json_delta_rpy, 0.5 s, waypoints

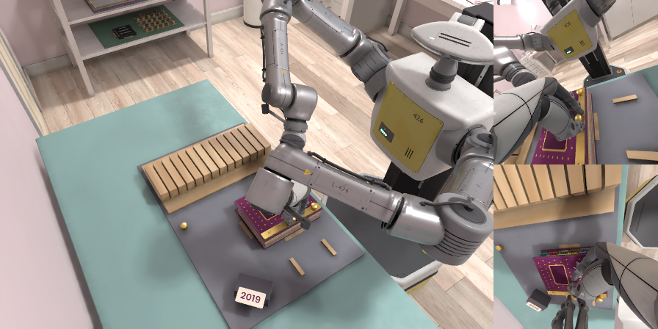R 579 29 85, 62 76 -18, -12 -14 -98, 0, tips 17 39 134, 17 63 135, 6 47 81, -11 43 71. L 590 122 68, 0 -1 -100, 87 49 -1, 9, tips 16 -34 134, 26 -60 135, 6 -59 135, -11 -47 60. Base. Camera 935 540 853, -30 -59 -75, -89 45 1

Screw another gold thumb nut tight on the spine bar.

{"right": {"position": {"x": 0.7, "y": -1.1, "z": -2.7}, "rotation": {"roll": 0.2, "pitch": -0.5, "yaw": 0.0}, "grip": 0.01, "thumb": {"thumb_x": -0.3, "thumb_y": -0.2, "thumb_z": 0.0}, "index": {"index_x": -0.1, "index_y": 0.1, "index_z": 0.0}, "middle": {"middle_x": -0.1, "middle_y": 2.2, "middle_z": 2.7}, "ring": {"ring_x": 0.0, "ring_y": 0.0, "ring_z": -0.3}}, "left": {"position": {"x": 0.6, "y": -0.1, "z": 1.0}, "rotation": {"roll": 0.2, "pitch": -0.2, "yaw": 20.2}, "grip": 0.12, "thumb": {"thumb_x": -0.2, "thumb_y": 1.9, "thumb_z": 0.2}, "index": {"index_x": -0.1, "index_y": -1.1, "index_z": 0.0}, "middle": {"middle_x": 0.0, "middle_y": -1.0, "middle_z": 0.0}, "ring": {"ring_x": 0.0, "ring_y": -0.1, "ring_z": 0.0}}, "base": {"forward": 0.1, "left": -0.1, "turn_left": 0.0}}
